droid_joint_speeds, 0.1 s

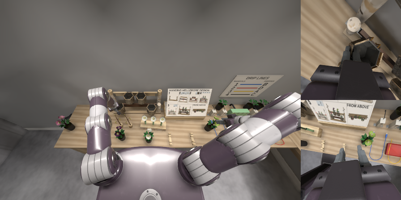R joints 63 37 15 100 -125 -37 51, 349 -510 1154, 47 16 -87, 32 -95 0, 40. L joints 17 84 -12 86 85 -3 -70, 576 354 961, 35 16 -92, 52 -85 5, 11. Torso joints 948. Base. Head 0 52. Camera 19 0 1817, 62 0 -79, 0 -100 0

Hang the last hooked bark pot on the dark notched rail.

[0.00, 0.00, 0.00, 0.00, 0.00, 0.00, 0.00, 0.57, -0.01, 0.10, 0.01, -0.10, -0.11, 0.00, 0.12, 1.00, 0.000, 0.000, 0.000, 0.00, 0.00, 0.00]
